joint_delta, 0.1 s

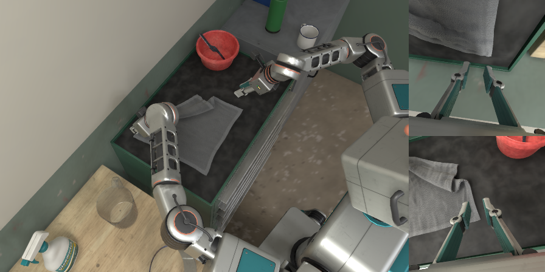R joints 109 39 -84 107 -135 102 29, 640 -170 117, 53 8 -85, 15 -99 0, 27. L joints 110 18 -103 61 -123 77 -151, 838 187 67, 58 4 -82, -6 100 1, 30. Torso joints 241. Camera 241 485 1126, 32 -36 -88, -74 -67 0

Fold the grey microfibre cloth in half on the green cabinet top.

R501500500500500501500500 L551549487666451549616500
